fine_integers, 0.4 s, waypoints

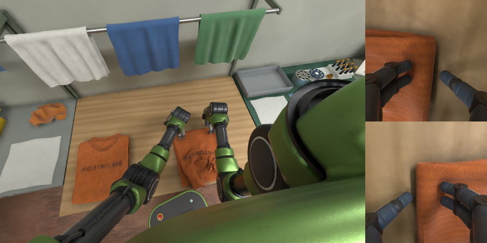R 439 -366 833, -19 2 -98, -97 12 19, 40, tips 0 -29 145, 12 28 147, -12 28 147. L 481 -197 832, -19 4 -98, 95 -24 -19, 40, tips 0 29 146, 12 -28 147, -12 -28 147. Base. Head -25 60. Camera 94 -31 1703, 45 -21 -87, -42 -91 0
43913,-36632,83292,19875,-22542,-2182,3952,0,-2895,14536,1151,2781,14671,-1152,2752,14652,48108,-19688,83160,-23538,-18382,1841,3958,0,2863,14561,1151,-2806,14683,-1151,-2802,14681,0,0,0,-4370,10470

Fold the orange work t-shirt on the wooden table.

43731,-36627,82449,19875,-22544,-2179,3950,0,-2900,14531,1152,2821,14664,-1151,2747,14645,47957,-19670,82334,-23495,-18364,1722,3943,0,2869,14556,1151,-2815,14677,-1151,-2811,14675,-21,-9,2,-4340,10470
